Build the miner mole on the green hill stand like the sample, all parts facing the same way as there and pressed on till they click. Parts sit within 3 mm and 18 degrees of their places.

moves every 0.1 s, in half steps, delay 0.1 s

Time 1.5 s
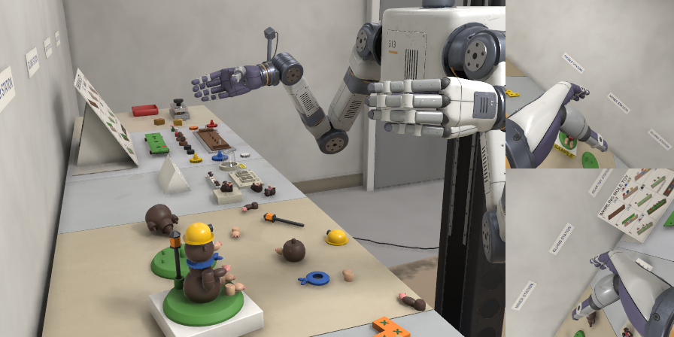C518 R471548578452506413414513548096t515488623i521606624m504606625r487607622l472604602e553603650 L544533430411506546546523586096t515512623i521394624m504394625r487393622l472396602e613607470

hold
Lm500502500
Li498500500m500519499r500511501l500502501
Li496500500m500544485r500542494l502524507
Li495500500m502556462r502564467l506554496
Lm502542456r503552448l507562468
Li498500500m502519468r502525456l504539454
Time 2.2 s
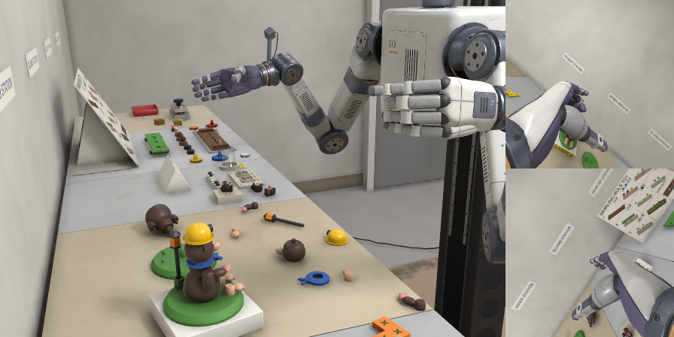C518 R471548578452506413414513548096t515488623i521606624m504606625r487607622l472604602e553603650 L545533430411506546546523586081t515512623i518394624m504438610r488436614l474422609e613607470

Ll502512462
Lm500501494r500500495
Rt500501500i500499500m500499500r500499500l500499500 Lt500499500i499501500m500500495r500499495l501499494
R497492494504498499500t500512501i500488501m500488500r500488500l500491505 L495496507497502494500t500489501i499511501l500500498
R494482487510494496500t500511501i500487501l500492504 L488490516494504487500t500486501
